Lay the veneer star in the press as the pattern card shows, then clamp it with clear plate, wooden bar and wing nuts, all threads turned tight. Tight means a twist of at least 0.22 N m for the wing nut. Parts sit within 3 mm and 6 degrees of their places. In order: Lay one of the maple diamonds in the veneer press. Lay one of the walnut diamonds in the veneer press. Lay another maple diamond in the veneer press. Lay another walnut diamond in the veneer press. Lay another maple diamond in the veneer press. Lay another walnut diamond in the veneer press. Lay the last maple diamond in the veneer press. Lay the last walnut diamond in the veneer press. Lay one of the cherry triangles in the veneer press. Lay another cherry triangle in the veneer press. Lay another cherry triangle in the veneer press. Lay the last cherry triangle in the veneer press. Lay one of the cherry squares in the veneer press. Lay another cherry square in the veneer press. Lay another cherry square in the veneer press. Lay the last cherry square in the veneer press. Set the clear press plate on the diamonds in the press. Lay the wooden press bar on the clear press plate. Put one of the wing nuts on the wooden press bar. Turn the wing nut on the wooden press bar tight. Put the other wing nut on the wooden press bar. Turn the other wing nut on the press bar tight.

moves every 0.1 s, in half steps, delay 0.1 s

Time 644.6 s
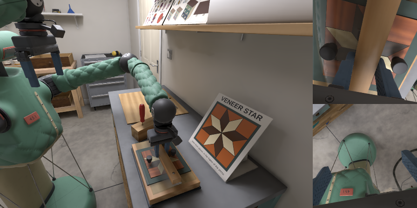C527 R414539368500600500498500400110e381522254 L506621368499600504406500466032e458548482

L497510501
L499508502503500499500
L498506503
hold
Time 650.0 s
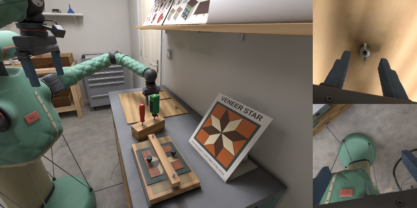C527 R415539368500600500498500400110e380523254 L492627496500600500409500459045e406559589

L498516499500480500500
L498526499500474500500
L498530499500474500500
L498528499500484500500
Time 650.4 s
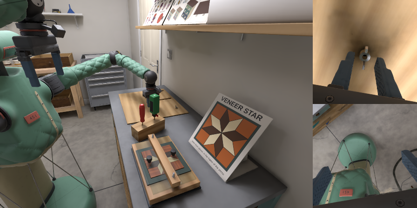C527 R415539368500600500498500400110e380523254 L492631496500600500415500447033e407560589

L498522499
hold
hold
hold
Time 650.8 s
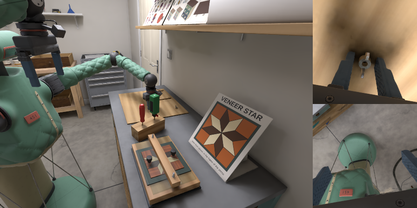C527 R415539368500600500498500400110e380523254 L492636496500600500418500443033e407562589

L497498501500498500468
hold
L498498499
hold
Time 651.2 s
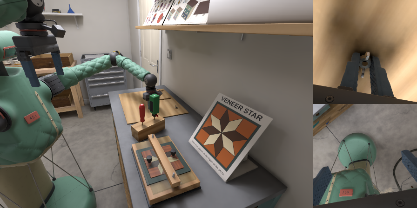C527 R414539368500600500498500400110e380523254 L492636496500600500418500442017e407562589

L498488499501502498500
L498472499e503488495
L503448495500506500500e506476490
L511422486500514500500e518472479
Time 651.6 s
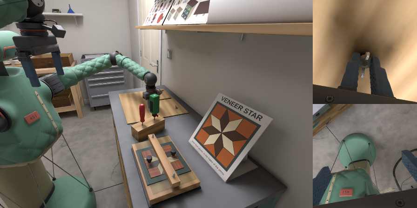C527 R415539368500600500498500400110e380523254 L492631496500600500417500444017e407559588

L527412472500520500500e534470465
L545418455500522500500e552468448
L560436443500522500500e565470435
L570450436500522500500e572472425
